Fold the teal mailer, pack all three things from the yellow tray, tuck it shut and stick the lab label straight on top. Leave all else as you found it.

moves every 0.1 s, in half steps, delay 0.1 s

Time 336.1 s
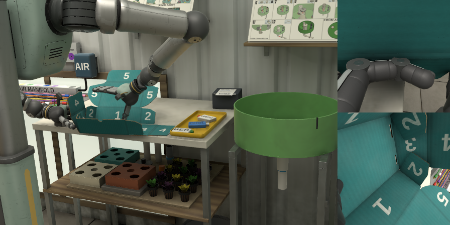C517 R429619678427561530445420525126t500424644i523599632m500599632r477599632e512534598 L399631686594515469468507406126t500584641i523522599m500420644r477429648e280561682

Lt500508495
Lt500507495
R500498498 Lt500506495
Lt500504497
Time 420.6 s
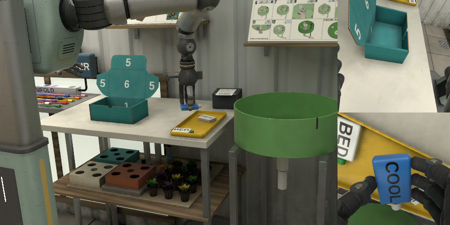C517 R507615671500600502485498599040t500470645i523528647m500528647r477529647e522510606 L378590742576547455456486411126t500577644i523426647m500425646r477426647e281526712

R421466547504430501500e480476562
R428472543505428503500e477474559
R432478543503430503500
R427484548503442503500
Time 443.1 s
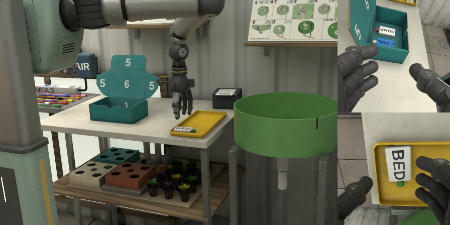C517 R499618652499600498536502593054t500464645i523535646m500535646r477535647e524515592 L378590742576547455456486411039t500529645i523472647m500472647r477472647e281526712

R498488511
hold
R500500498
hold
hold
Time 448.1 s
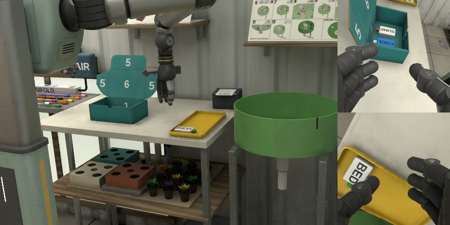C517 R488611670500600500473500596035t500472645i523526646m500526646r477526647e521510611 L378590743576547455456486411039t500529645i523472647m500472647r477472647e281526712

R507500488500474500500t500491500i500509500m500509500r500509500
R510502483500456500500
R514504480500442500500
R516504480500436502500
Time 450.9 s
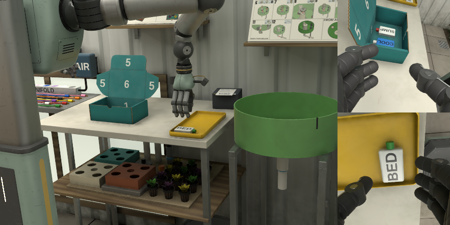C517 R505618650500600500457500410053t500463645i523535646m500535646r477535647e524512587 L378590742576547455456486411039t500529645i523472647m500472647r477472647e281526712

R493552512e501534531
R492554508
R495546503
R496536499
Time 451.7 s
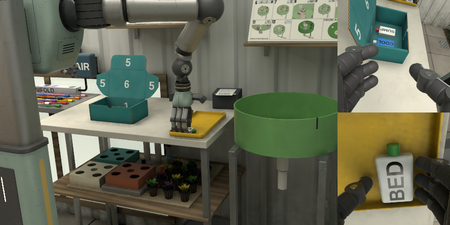C517 R503635652500600500457500410053t500463645i523535646m500535646r477535647e524520595 L378590742576547455456486411039t500529645i523472647m500472647r477472647e281526712

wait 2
Rt500502500i500498500m500498500r500498500
Rt500505500i500495500m500495500r500495500
Rr500495500
Rt500505500i500495500m500495500r500495500
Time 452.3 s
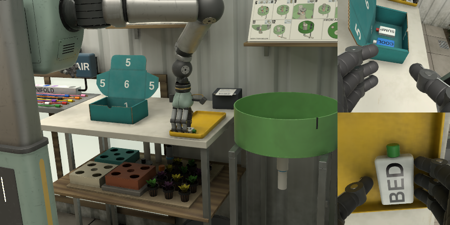C517 R503635652500600500457500410050t500465645i523533646m500533647r477533647e524520595 L378590742576547455456486411039t500529645i523472647m500472647r477472647e281526712

Rt500505500i500495500m500495500r500495500
Rt500501500i500499500m500499500r500499500
Rt500505499i500498499m500498499r500498499
Rt500510498i500496499m500496499r500496499
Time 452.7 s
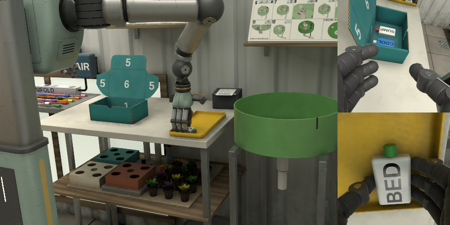C517 R503635652500600500457500410043t500468645i523529646m500529647r477529647e524520595 L378590743576547455456486411039t500529645i523472647m500472647r477472647e281526712

Rt500513497i500494499m500494499r500494499
Rr500494499
Rt500513497i500493499m500492499r500492499
Ri500492499
R500496498
R500486498
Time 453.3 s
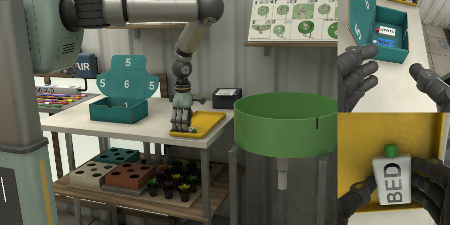C517 R503635652500600500457500410040t500470645i523528646m500528647r477528647e524520595 L378590743576547455456486411039t500529645i523472647m500472647r477472647e281526712

R500474498
R498456499
R496440501500504500500
R482430519500524500500
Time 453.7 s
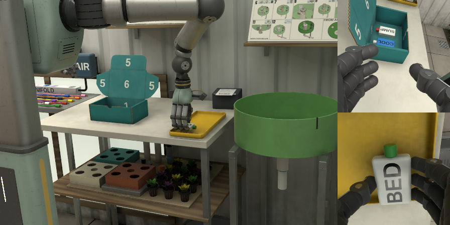C517 R503630652500600500457500410040t500470645i523528647m500528647r477528647e524518593 L378590743576547455456486411039t500529645i523472647m500472647r477472647e281526712

R464430539500546500500e497470542 Le504500501
R452442556498562499500
R446452566498572499500
R447464566500574500500
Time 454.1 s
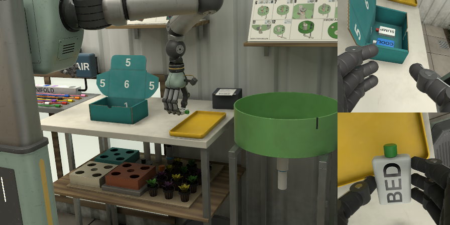C517 R497615660500600500432500427040t500470645i523528647m500528647r477528647e524513599 L378590742576547455456486411039t500529645i523472647m500472647r477472647e281526712

R453472564500574500500
R463476562500576500500e480488572
R472480558500576500500e473476570
R473482560502576500500e475478561
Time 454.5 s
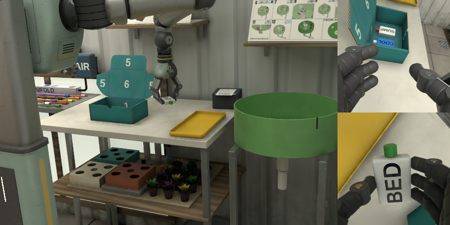C517 R487609675500600500403500474040t500470645i523528647m500528647r477528647e520511616 L378590743576547455456486411039t500529645i523472647m500472647r477472647e281526712

R467484561502574500500e470482564
R445488562500560500500e457478580
R423496559500542500500
R407498559502528500500
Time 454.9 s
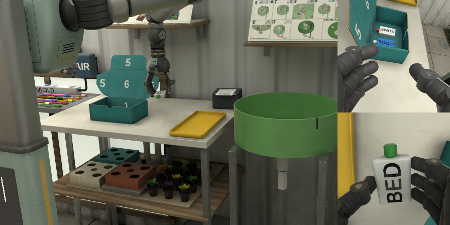C517 R478606689500600500403500526040t500470645i523528647m500528647r477528647e513505630 L378590743576547455456486411039t500529645i523472647m500472647r477472647e281526712

R404500555502520500500e437508584
R403502551500514500500e427488583
R403504549500510500500e422488578
R404504547502506500500e422504570
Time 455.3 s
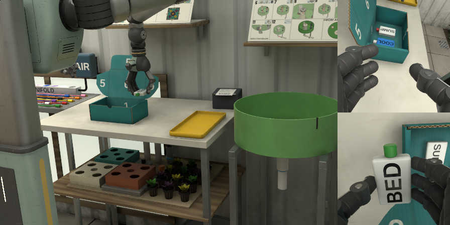C517 R457607702500600500409500542040t500470645i523528647m500528647r477528647e500505649 L378590743576547455456486411039t500529645i523472647m500472647r477472647e281526712

R410506544e426514560
R432506532
R455504519500502502500
R481500506
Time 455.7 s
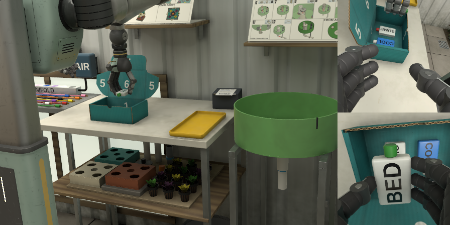C517 R438608712500600500410500544040t500470645i523528647m500528647r477528647e484506662 L378590743576547455456486411039t500529645i523472647m500472647r477472647e281526712

R496498501
hold
hold
hold
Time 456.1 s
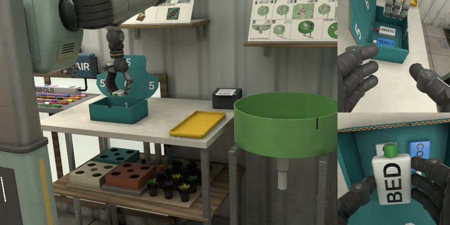C517 R436608713500600500411500545040t500470645i523528647m500528647r477528647e482507663 L378590743576547455456486411039t500529645i523472647m500472647r477472647e281526712

hold
R503498495
hold
hold
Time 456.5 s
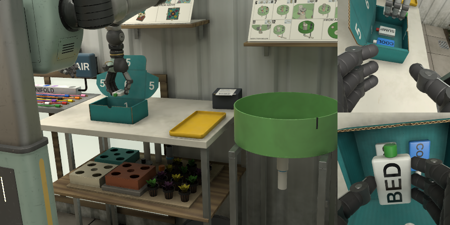C517 R436608713500600500411500545040t500470645i523528647m500528647r477528647e482507663 L378590743576547455456486411039t500529645i523472647m500472647r477472647e281526712

hold
hold
R497508505
R493520512
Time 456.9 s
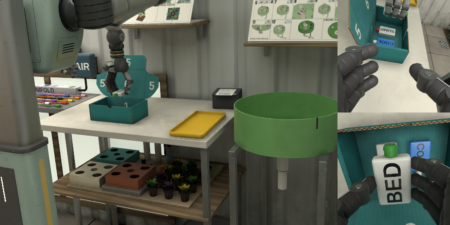C517 R436609713500600500411500545040t500470645i523528647m500528647r477528647e483507663 L378590743576547455456486411039t500529645i523472647m500472647r477472647e281526712

R490540519
R489558523
R491568516
R497566507
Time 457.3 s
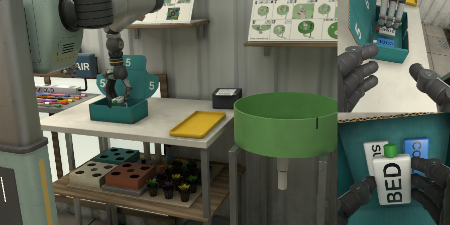C517 R434619718500600500411500545040t500470645i523528647m500528647r477528647e478513666 L378590743576547455456486411039t500529645i523472647m500472647r477472647e281526712

R500552500e482532510
R501536498
R499522496
R499514496
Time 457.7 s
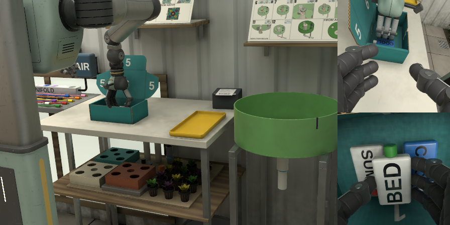C517 R433630718500600500411500545040t500470645i523528647m500528647r477528647e474520668 L378590743576547455456486411039t500529645i523472647m500472647r477472647e281526712

hold
hold
hold
Rt500506499i500497499m500497499r500497499 L505492505
Rt500501500i500499500m500499500r500499500 L512486516498500499500
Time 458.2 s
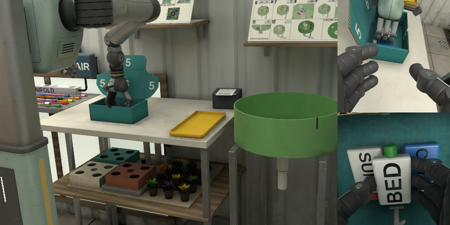C517 R433631719500600500411500545040t500470645i523528647m500528647r477528647e474522668 L378590743576547455456486411039t500529645i523472647m500472647r477472647e281526712

Rt500499500i500501500m500501500r500501500 L522480532493500497500
R501496498 L528476543491498496500
R501488498t500499500i500501500m500501500r500501500 L536474547490498494500
R501476498i500502500m500502500r500502500 L539472546490498494500
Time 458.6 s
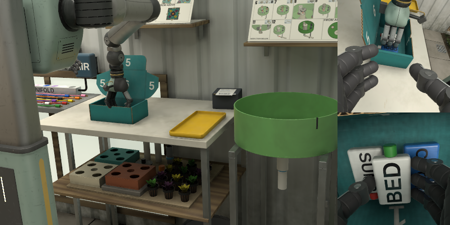C517 R433631718500600500411500545044t500468645i523529647m500529647r477529647e474521668 L383586751578542453457482412039t500529645i523472647m500472647r477472647e291526718

R503454495t500497500i500504500m500504500r500504500 L545472543491498496500
R506434490 L548474538491500496500
R520418479502498500500 L554476531491500496500
R537414467504492501500t500499500e552436467 L561478523493498496500
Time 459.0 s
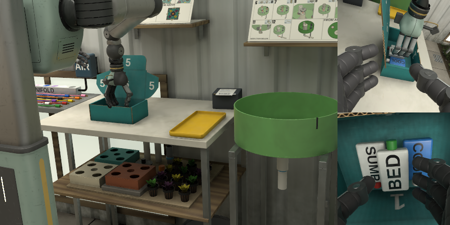C517 R434620718500600501411500545049t500466645i523533647m500533647r477533647e479513665 L393581761579536450456477413039t500529645i523472647m500472647r477472647e308524725

R561430455513478503500e586442439 L564486502496498499500
R580444445524462507500e612458408 L564492483498500499500
R590458438531450509500 L563498469
R591466440533442511500 L558502466
